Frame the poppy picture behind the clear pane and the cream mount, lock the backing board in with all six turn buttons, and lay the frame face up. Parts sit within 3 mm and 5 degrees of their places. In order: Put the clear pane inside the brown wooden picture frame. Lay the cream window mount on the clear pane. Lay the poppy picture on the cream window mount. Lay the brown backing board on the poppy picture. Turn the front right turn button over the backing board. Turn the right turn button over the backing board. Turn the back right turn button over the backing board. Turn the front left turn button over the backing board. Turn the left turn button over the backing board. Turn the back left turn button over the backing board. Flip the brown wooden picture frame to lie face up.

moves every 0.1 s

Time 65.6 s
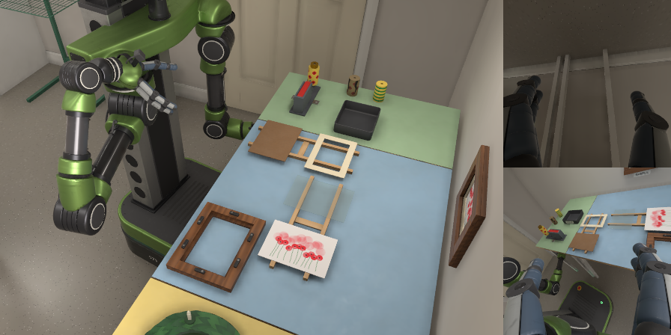C544 R446668502584552515502525403126t500425646i512574647m488574647e389719437 L593831595554573459565495576126t500575645i512426647m488426647e466793620

R500499501
R502502496502500499500 L494500497501501501500
R507505488506499497500 L485499490503502502500
R515512478511499495500 L470499484505503504500
R523519469516499494500 L455498480508504506500
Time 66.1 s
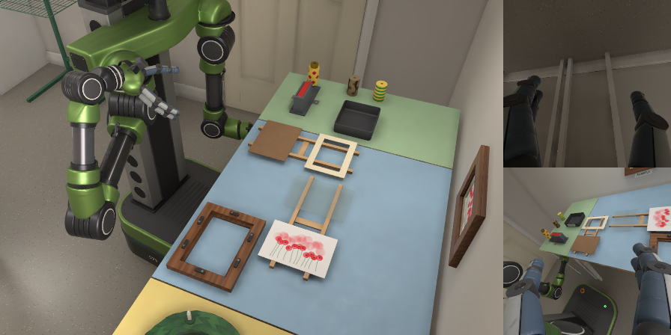C544 R449670497586547520504532405126t500425646i512574647m488574647e394726437 L587831592552576461566493575126t500575645i512426647m488426647e464793621

R529526467520499494500 L443497482509505507500
R533530470522499495500 L436495486510505508500
R535532476524500495500 L432494494509504508500
R535533482524500496500 L430493500509504509500
R534532487524500496500 L430493506508503509500
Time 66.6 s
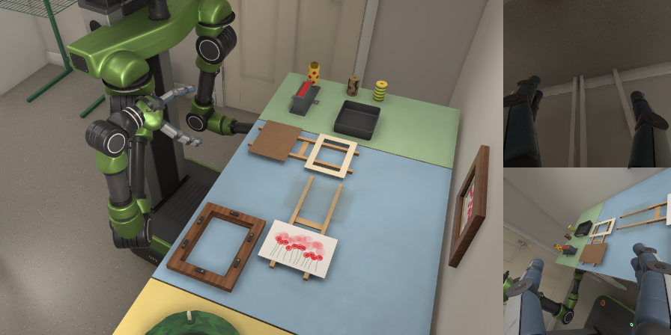C544 R461681487589533532509556418126t500425646i512574647m488574647e413758452 L564829589542585469571491570126t500575645i512426647m488426647e449790629

R533529491524501496500 L430493511508503510500
R532527495524501495500 L431493515508501511500
R531525498524501495500 L432492519508500511500
R531526500524501495500 L434492522509498511500
R531527502524502495500 L435491526509496512500
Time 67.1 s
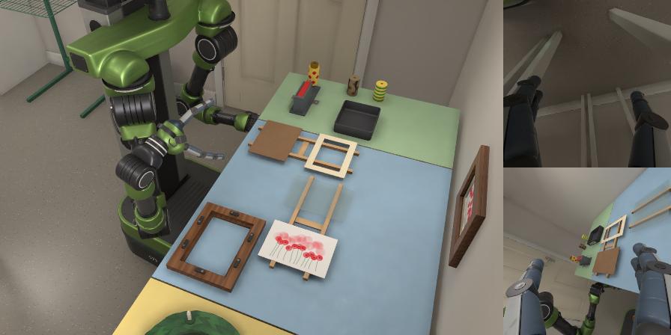C544 R474691484590514540514579441126t500425646i512574647m488574647e421779477 L536826595530593479573492568126t500575645i512426647m488426647e435783643

R531529504524502496500 L438490530511494511500
R531531506524502498500 L441489533512492510500
R528531508521502499500 L451489531512491507500
R523528508517502500500 L462490527511491505500
R516521507511501500500 L476493519508493503500
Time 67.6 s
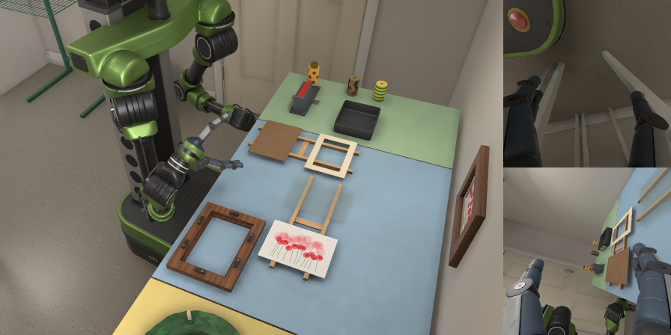C544 R487704486592497540517594469126t500425646i512574647m488574647e420790504 L514822609521598497566488574126t500575645i512426647m488426647e433774661

L487496511
hold
hold
hold
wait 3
L500500501
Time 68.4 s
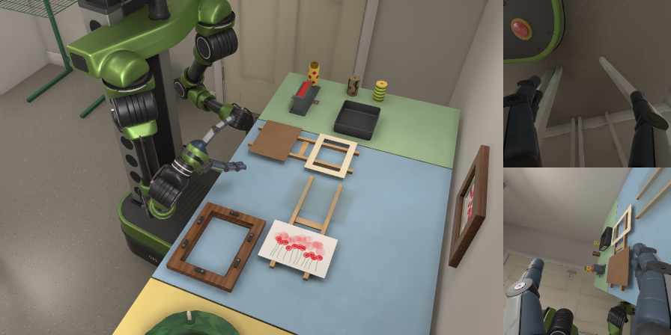C544 R488706486592495539517595472126t500425646i512574647m488574647e419792510 L511822611519598501564487576126t500575645i512426647m488426647e435774664

hold
hold
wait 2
R500497501 L500498500
R499494501e500495500 L500495500e501495501
R499489501e500490501 L500490500e501490501
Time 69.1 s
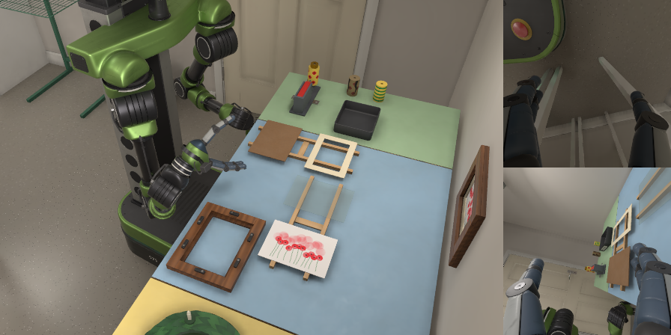C544 R488705486592495539517595472126t500425646i512574647m488574647e419791509 L511821611519598501564487576126t500575645i512426647m488426647e435773664

R499485500e499485502 L500485500e501484501
R500481500e499480501 L500481500e501480500
R500477500e500476501 L500477500e501476500
R500472500e500473500 L500472500e500473500
R500468501e501471498 L499468500e500471500
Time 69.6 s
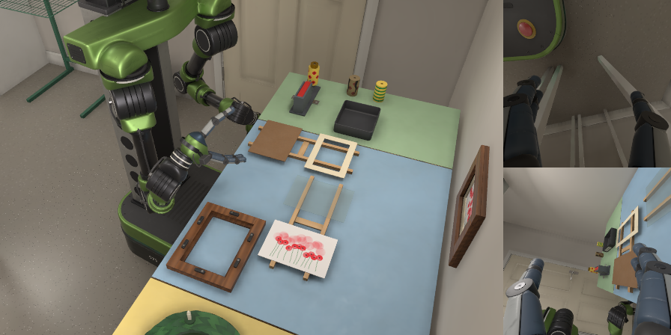C544 R488697486592495539517595472126t500425646i512574647m488574647e419783509 L512813611520598501564487576126t500575645i512426647m488426647e435765664

R499464501e502470495 L499464500e500471500
R499465501e502470495 L499466501e500471500
R499468500e501471497 L500469501e500472500
R500471500e500472500 L500471501e500472500
R500472500e500472500 L500472500e501472500
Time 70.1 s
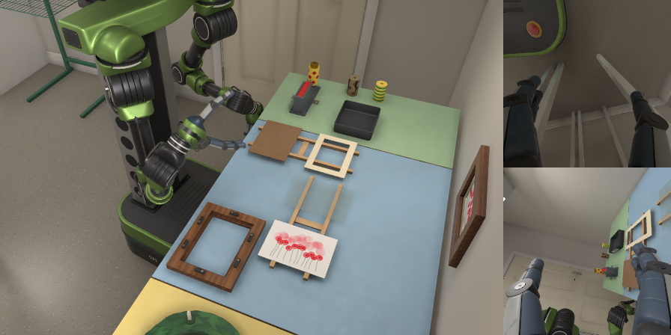C544 R488684486592496539517595472126t500425646i512574647m488574647e420772508 L511800611519598501564487576126t500575645i512426647m488426647e435754664

R500471500e500472500 L500471500e501472500
R500472500e499472501 L500472500e501472500
R500471500e500472501 L500472500e500471500
R499471501e500471501 L500471500e500471500
R499471501e499471501 L500471500e500471500
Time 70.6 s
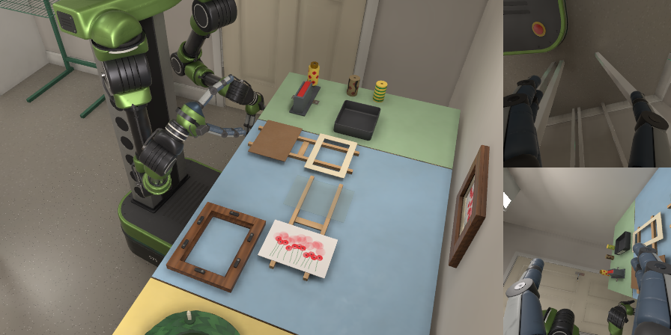C544 R488673486592495539517595472126t500425646i512574647m488574647e420760508 L512789611519598501564487576126t500575645i512426647m488426647e435743664

R499470501e500471500 L500470501e500471500
R500471500e500471500 L499471501e500471501
R500472500e500472501 L499472501e500471501
R500471500e500472500 L499471500e501472501
R499471501e500472500 L500472500e501472500
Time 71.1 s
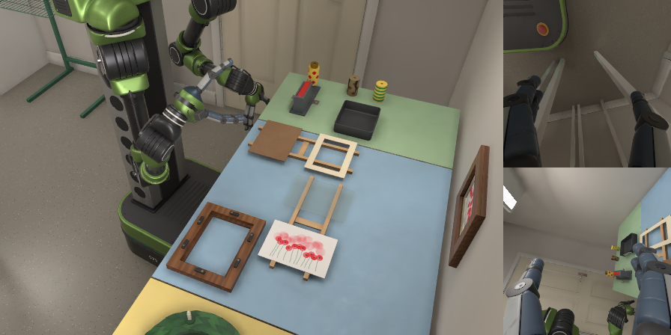C544 R488661486592495539517595472126t500425646i512574647m488574647e420749508 L511777611519598501564487576126t500575645i512426647m488426647e435731664

R499471501e500472500 L500472500e500472500
R499472501e499472501 L500473500e500472500
R500471500e500472500 L500471500e500472500
R500472500e500472501 L500472500e500472500
R500471500e500472500 L500471501e500472500
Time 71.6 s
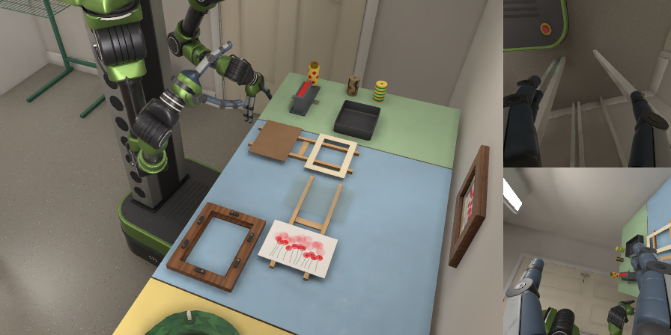C544 R488650486592495539517595472126t500425646i512574647m488574647e420737508 L511766611519598501564487576126t500575645i512426647m488426647e435720664

R499472501e499472501 L500472501e500472500
R499471501e500472500 L500471501e500472500
R499472501e499472501 L500473500e500472501
R500471500e500472500 L499471500e501472501
R500471500e500472500 L499472500e501472501
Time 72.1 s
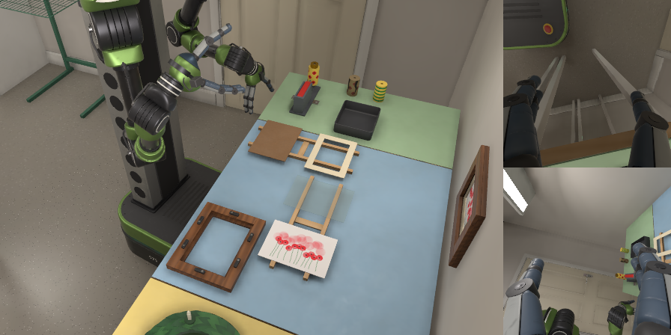C544 R488639486592495539517595472126t500425646i512574647m488574647e420726508 L512755611520598501564487576126t500575645i512426647m488426647e435709664

R500472500e500472501 L500472500e500472500
R499472501e500472501 L500472501e500471500
R499472501e499472501 L500472501e500472500
R499472501e500472501 L499472501e500472500
R499472501e500472501 L500472500e500472500
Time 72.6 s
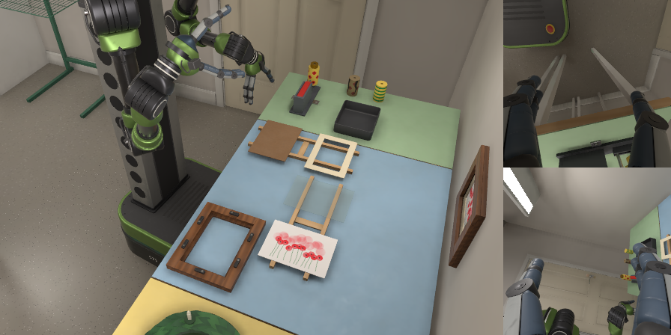C544 R488628486592495539517595472126t500425646i512574647m488574647e420715508 L512744611519598501564487576126t500575645i512426647m488426647e435697664

R500471500e500472500 L500471500e501472500
R500471500e500472500 L500472500e501472500
R500473500e499472502 L499474501e500472501
R499477501e498473505 L499477501e500471501
R499481501e497477506 L499481501e500475501
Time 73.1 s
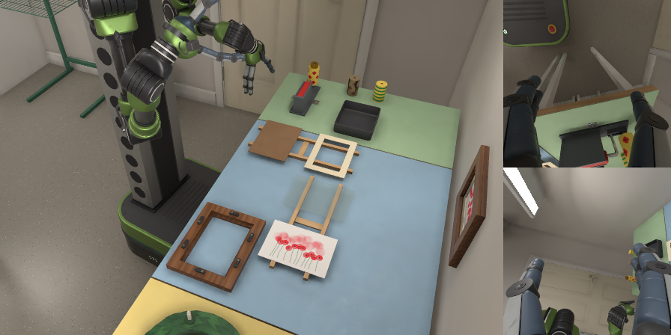C544 R488618486592495539517595472126t500425646i512574647m488574647e420704508 L512734611519598501564487576126t500575645i512426647m488426647e435686664

R499486501e498483505 L500486500e500482500
R500491501e499490502 L500491500e500490500
hold
R500497500
hold
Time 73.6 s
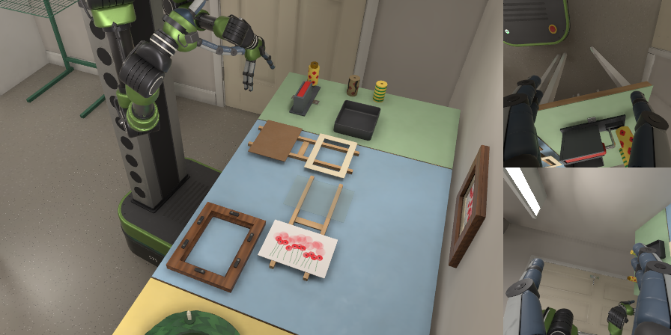C544 R488614486592495539517595472126t500425646i512574647m488574647e419699510 L511730611519598501564487576126t500575645i512426647m488426647e435681664

hold
hold
hold
B501496499
B502490497
B504481496
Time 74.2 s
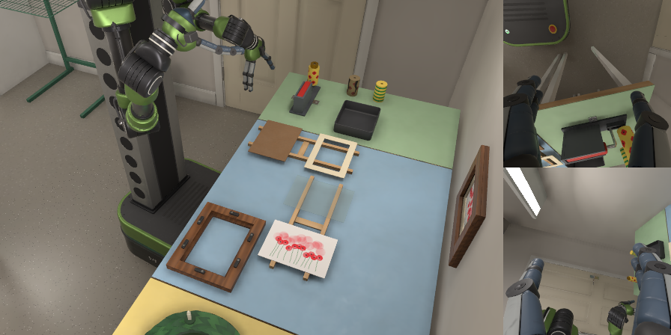C544 R488613486592496539517595472126t500425646i512574647m488574647e418699508 L511730610519598500564487576126t500575645i512426647m488426647e434681662

B506473494
R497501496501500500500 B508465492
B510459490
B511452488
B512446487
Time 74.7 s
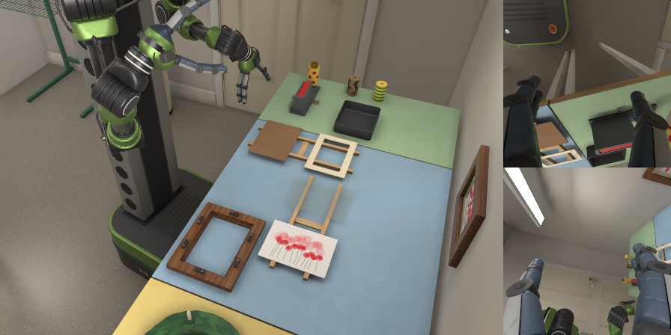C544 R479613467593495536516595472126t500425646i512574647m488574647e409699489 L506729591519598500566487574126t500575645i512426647m488426647e430681643

B513441486
B514438485
B514434484
B515432483
B515430483
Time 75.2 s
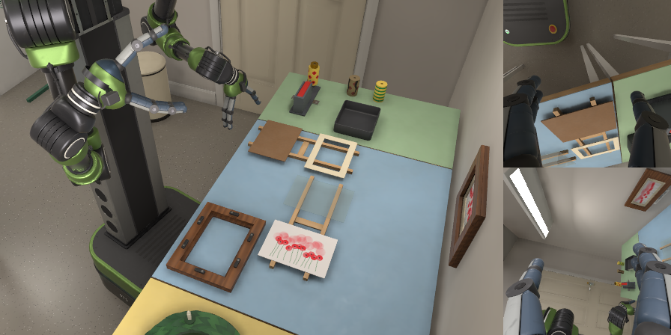C544 R458613428595495531514595471126t500425646i512574647m488574647e391699458 L493730550519598499571487569126t500575645i512426647m488426647e421681610

B515430483
B515431483
R499499501 B515433484
B514436485
B513439485
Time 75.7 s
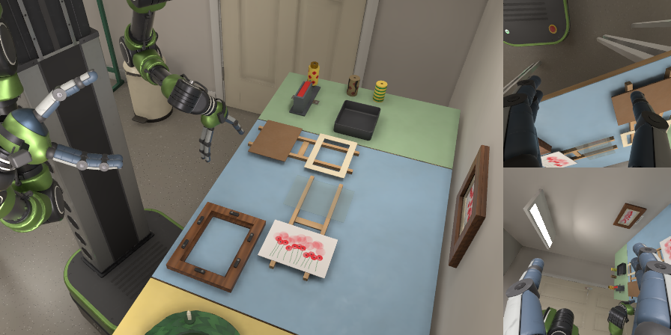C544 R437614394597495525512595471126t500425646i512574647m488574647e370699425 L479729514519598498575487565126t500575645i512426647m488426647e409681575

B513444486
B512449488
B510455489
B508462490
B507469492
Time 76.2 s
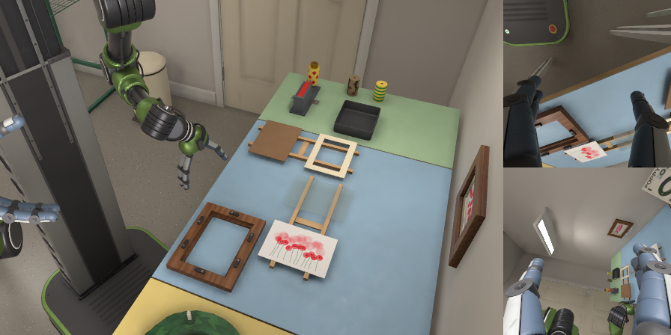C544 R418614367598495521511595470126t500425646i512574647m488574647e354699402 L465729485519598497578486562126t500575645i512426647m488426647e400681550

B505477495
B503485497
B502493498
hold
hold
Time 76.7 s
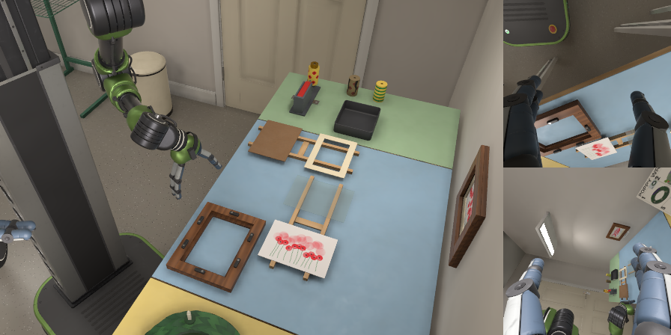C544 R412613359598495519510595470126t500425646i512574647m488574647e349699396 L461729476519598497578487560126t500575645i512426647m488426647e397681543

hold
hold
hold
Lt500501500i500499500m500499500
Lt500507497i500493497m500493497
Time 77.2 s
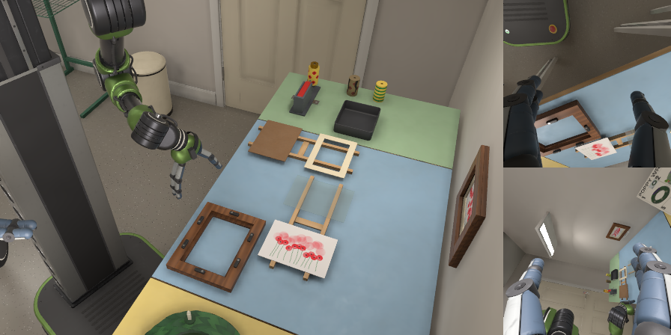C544 R412613359598495519510595470126t500425646i512574647m488574647e349699396 L461729476519598497579487560126t500575645i512426646m488426646e397681544

Lt500517490i500483491m500483491
Lt500523484i500476485m500476485
Lt500521485i500478485m500478485
Lt500513489
Lt500506495
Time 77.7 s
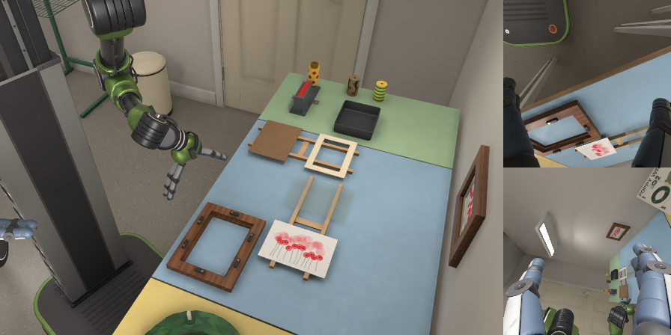C544 R412613359598495519510595470126t500425646i512574647m488574647e349699396 L461729476519598497579487560126t500600630i512401632m488401632e397681544

hold
hold
Rt500499499i500501499m500501499
Rt500493496i500508496m500508496
Rt500483490i500518490m500518490
Rt500476485i500524485m500524485
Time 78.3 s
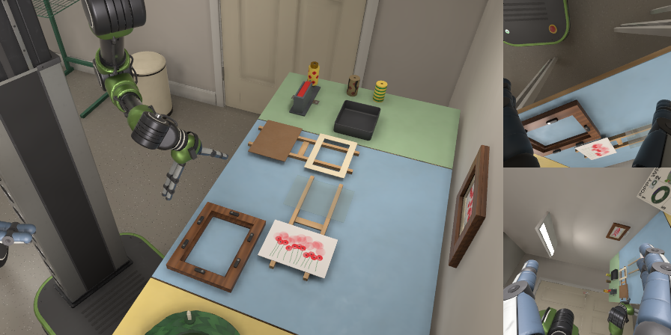C544 R412613359598495519510595470126t500414640i512585641m488585641e349699396 L461729476519598497579487560126t500603627i512398629m488398629e397681544

Rt500479485i500522485m500522485
hold
hold
Rt500498498i500502498m500502498
hold
R502502500501500500500t500508505i500492505m500492505 L503498499500499500500t500492505i500508504m500508504
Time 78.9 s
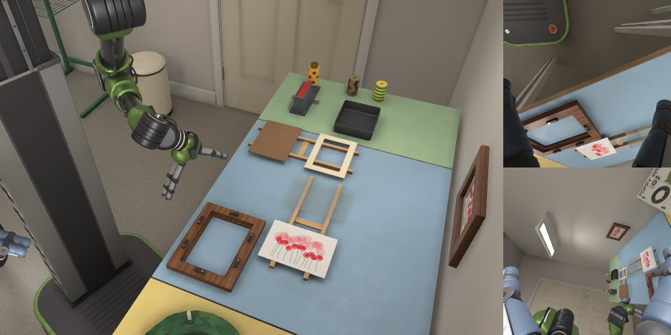C544 R412613359598495519510595470126t500398628i512601629m488601629e349699396 L461729476519598497579487560126t500603627i512398629m488398629e397681544

R507509499505501500500t500513509i500487508m500487508 L512492495501496501500t500487509i500513508m500513508
R514518497509501500500t500513509i500487508m500487508 L525486492501492502500
R523529496515502500500t500512509i500488508m500488508 L542481489502488504500t500489508i500511507m500511507
R530538497519502500500t500512508i500488508m500488508 L557481489502485506500t500488508i500510507m500510507
R535547500522502501500t500505502i500496502m500496502 L567486490503485508500t500497502i500503502m500503502
